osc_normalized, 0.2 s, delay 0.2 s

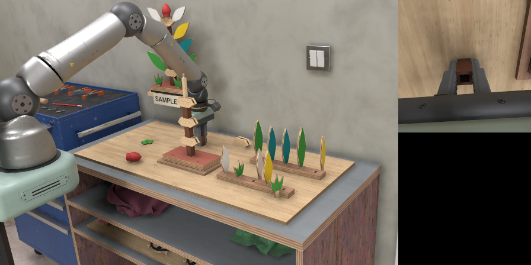R 654 -64 27, 0 0 -100, -100 -1 0, 19. Base. Camera -467 -1065 593, 70 63 -33, 65 -76 -8

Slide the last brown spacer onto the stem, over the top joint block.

[-0.040, -0.022, 0.227, -0.001, -0.001, -0.116, 0.99, 0.000, 0.000, 0.000]
